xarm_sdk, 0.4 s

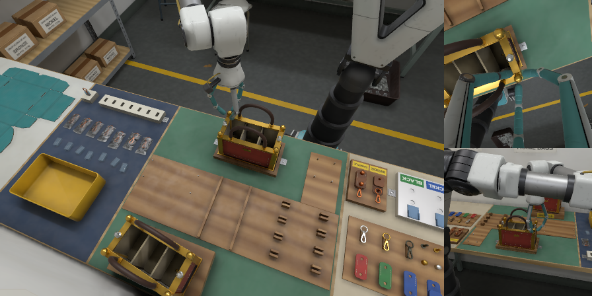R 334 -325 132, 0 0 -100, -68 -73 0, 24, tips 0 -19 199, 16 8 199, -15 11 199. Base. Camera 773 -84 740, -44 -28 -86, -49 87 -4
arm.set_servo_cartesian([334.2, -324.9, 131.5, -179.9, 0.1, -42.8])
arm.set_gripper_position(117)
arm.move_thumb(0.0, -18.7, 199.3)
arm.move_index(16.3, 7.7, 199.0)
arm.move_middle(-15.5, 10.5, 199.3)
base.move(0.0, 0.0, 0.0)

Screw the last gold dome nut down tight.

arm.set_servo_cartesian([334.1, -326.1, 148.5, -179.9, 0.1, -42.9])
arm.set_gripper_position(121)
arm.move_thumb(0.0, -19.0, 199.4)
arm.move_index(16.2, 9.0, 199.2)
arm.move_middle(-15.8, 9.9, 199.2)
base.move(0.0, -0.2, 0.0)
